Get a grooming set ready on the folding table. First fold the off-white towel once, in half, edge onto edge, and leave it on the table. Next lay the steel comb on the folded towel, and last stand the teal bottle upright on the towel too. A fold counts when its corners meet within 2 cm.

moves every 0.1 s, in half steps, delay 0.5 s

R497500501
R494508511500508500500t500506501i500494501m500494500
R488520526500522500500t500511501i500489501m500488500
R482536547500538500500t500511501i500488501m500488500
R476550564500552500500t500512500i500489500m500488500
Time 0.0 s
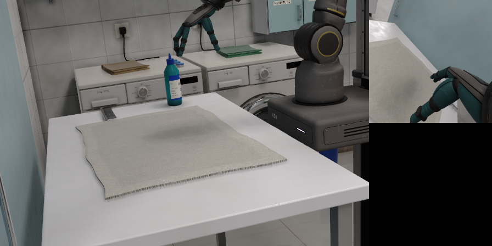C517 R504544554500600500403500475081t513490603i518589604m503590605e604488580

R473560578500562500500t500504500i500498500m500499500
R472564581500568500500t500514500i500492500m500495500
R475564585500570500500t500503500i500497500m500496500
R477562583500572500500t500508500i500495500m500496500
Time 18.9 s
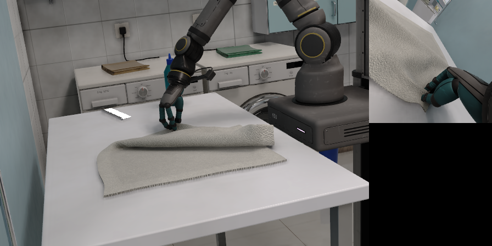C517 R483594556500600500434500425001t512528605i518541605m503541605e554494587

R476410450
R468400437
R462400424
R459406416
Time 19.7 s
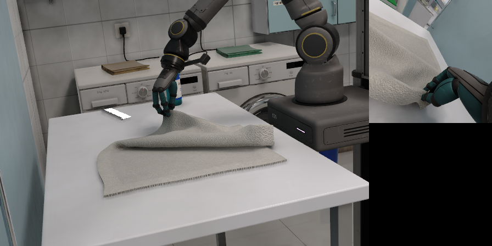C517 R479580549500600500434500425001t512528605i518542605m503541605e559490581

R459458382
R458476378
R456498377
R459524380
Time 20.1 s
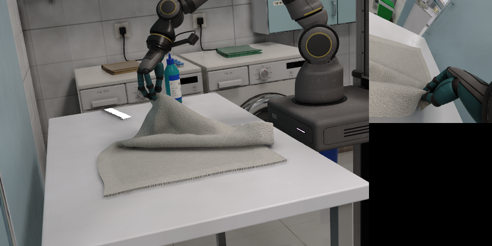C517 R473566535500600500434500425001t512528605i518542605m503541605e558490575

R463550388
R466570398
R467586406
R466598421
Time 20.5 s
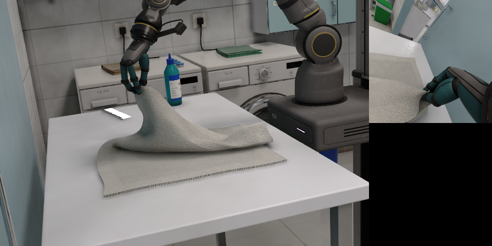C517 R465558514501600500434501425001t512528605i518542605m503541605e548496566

R466608436497500503500
R470604455
R474590471
R480564484499500504500
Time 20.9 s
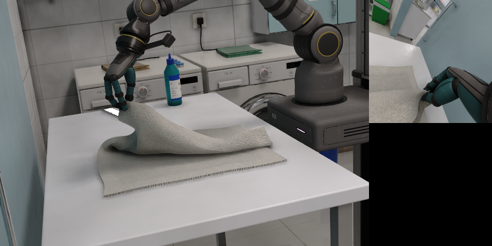C517 R459566495501600500434501425001t512528605i518542605m503541605e539507556

R490538492
hold
hold
hold
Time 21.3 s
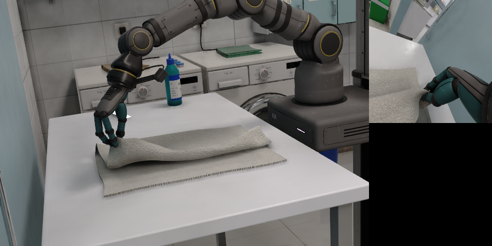C517 R454581486500600500434500425001t512528605i518542605m503541605e533518550

R499500502t504532485i498480489
Rt502519494i499493497m501502500
R499498502t500490502i501520503m500525503
Rt500470500i500534501m500539501
